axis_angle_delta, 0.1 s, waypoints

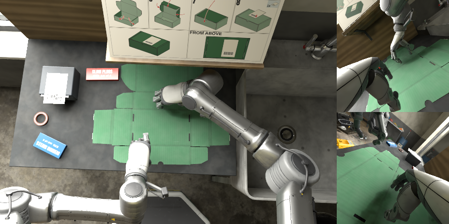R 626 -43 32, 0 -2 -100, 0 100 -2, 63, tips 12 11 134, 25 90 135, 6 91 135, -11 92 131. L 453 47 85, 19 0 -98, -98 0 -19, 23, tips 15 -23 122, 17 -78 124, 6 -47 80, -11 -43 72. Base. Camera 381 -25 1079, 20 0 -98, 1 -100 1

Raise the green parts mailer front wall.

right position: 0.0 0.1 0.0; rotation: -0.15 -0.92 -0.36 0.2; gripper: 6.3; thumb: 0.0 0.0 0.0; index: 0.0 0.0 0.0; middle: 0.0 0.0 0.0; ring: 0.0 0.0 0.0
left position: -2.0 -2.0 -2.0; rotation: -0.01 -0.51 -0.86 0.1; gripper: 2.2; thumb: 0.0 0.0 0.0; index: 0.0 0.0 0.0; middle: 0.0 0.0 0.0; ring: 0.0 -0.1 0.0
base: 0.0 0.0 0.0
